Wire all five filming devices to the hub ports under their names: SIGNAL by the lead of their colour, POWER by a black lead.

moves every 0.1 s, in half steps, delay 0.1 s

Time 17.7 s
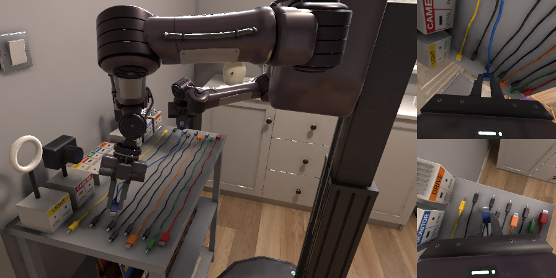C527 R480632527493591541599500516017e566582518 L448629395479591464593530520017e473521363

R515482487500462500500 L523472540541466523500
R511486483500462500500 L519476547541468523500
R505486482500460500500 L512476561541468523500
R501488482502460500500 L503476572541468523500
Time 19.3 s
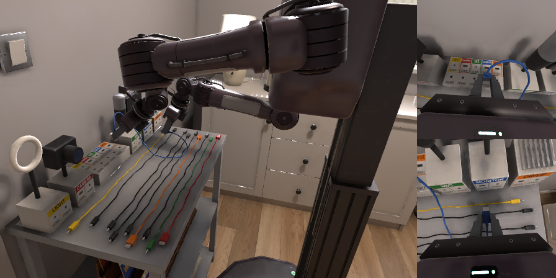C527 R462631511460591511526500597017e570592478 L426615469432571517524500597017e475534386

R467508510 L466548504e512522527
R478502507 L468524504e510512525
R490498503 L480506503
R498498500 L494500498
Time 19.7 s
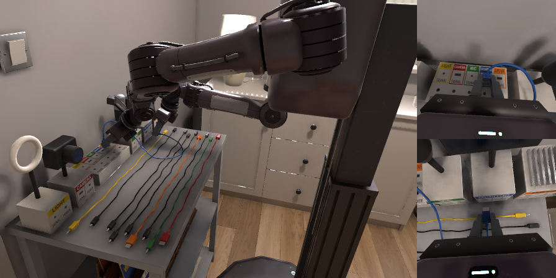C527 R454634513459591510525500597017e562591479 L416626472432571518525500597017e478539392

R502498498500498500500
hold
hold
hold
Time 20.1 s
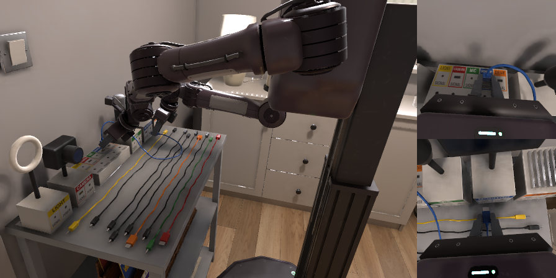C527 R454634513459591510525500597017e562591479 L415626472432571517525500597017e478539393

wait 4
R492498499 L502496498
R484496501
R484498503 L500502498
R488498503 L500508498
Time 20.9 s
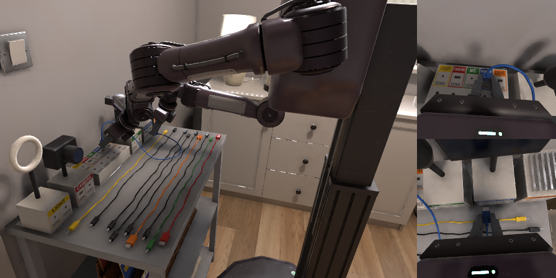C527 R451634513459591510525500597017e559591480 L415626472431571517525500597017e478539393

R488498503 L504514498
R486496503 L504518498
R482496503 L506524498
R476496504 L504530496
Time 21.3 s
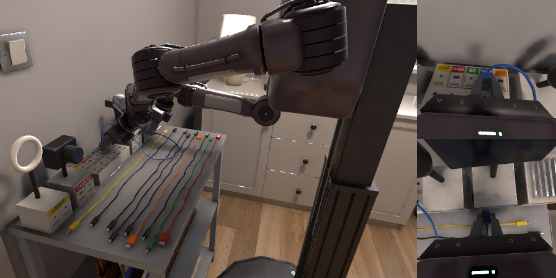C527 R449634514460591510525500597017e557590480 L415628472431570518525500597017e479540393

R476496506502500504500 L504534496
R474496506 L504536498
hold
R484496505 L506526496
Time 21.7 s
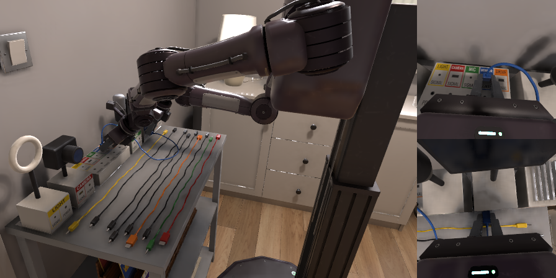C527 R448634514461592510525500597017e554589481 L415629472429569518524500597017e480542394

R494496502 L506512496
R506496498 L506496496
R508496497 L506492496
R508496497
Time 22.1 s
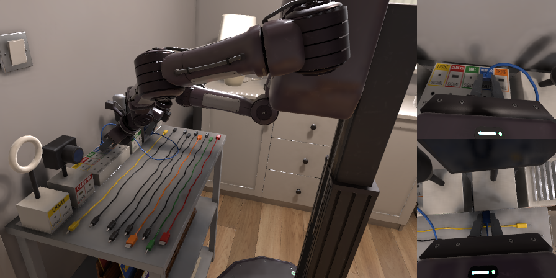C527 R448634514460591510525500597017e555590481 L415629472431570518525500597017e479541393

L504492496
hold
R506496496500500500510 L504492496500500500510
R506496496500500500506 L504492496500500500506
hold
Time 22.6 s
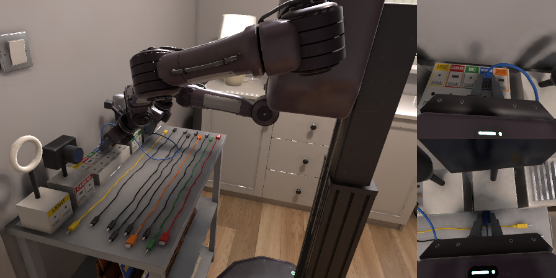C527 R448634514459591510525500597017e557590480 L415629472432571518525500597017e479541393

hold
hold
hold
R502498500 L504498498
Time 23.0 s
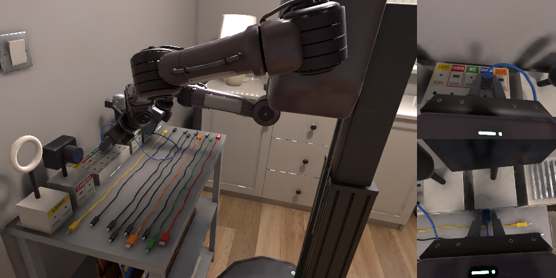C527 R449633514459591510525500597023e557590480 L415628472432571518525500597023e479540393

R508488499 L516482495e494486496
R516476495 L535462488
R526464494500504500500 L555448482
R532458496500510500500 L568440476
